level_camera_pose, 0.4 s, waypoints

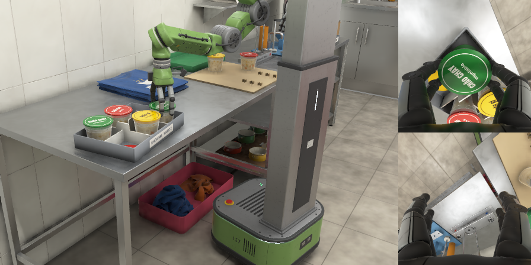R 523 400 2330, 0 100 0, -94 0 -35, 126, tips 18 -74 147, 18 74 147, -18 74 147, -18 -74 147. L -118 534 1420, 0 100 0, 35 0 -94, 80, tips 19 50 147, 18 -46 147, -18 -45 146, -18 46 146. Base. Camera 610, 1 40 91, 100 -2 0
R631600832500600500406500465126t500500500i500500500m500500500r500500500 L470633605500600500535500406080t500500500i500500500m500500500r500500500 B500500500

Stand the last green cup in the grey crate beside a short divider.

L470633605500600500535500406101t500509500i500489500m500487500r500511500
